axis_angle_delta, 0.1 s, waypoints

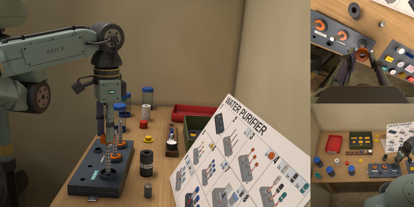R 466 -222 163, 0 0 -100, 18 -98 0, 36. Base. Camera 437 -935 459, 20 94 -29, 98 -20 4

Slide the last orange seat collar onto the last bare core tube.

position: 0.0 0.0 -2.1; rotation: -0.97 -0.08 0.21 0.4; gripper: 2.8
base: 0.0 0.0 0.0
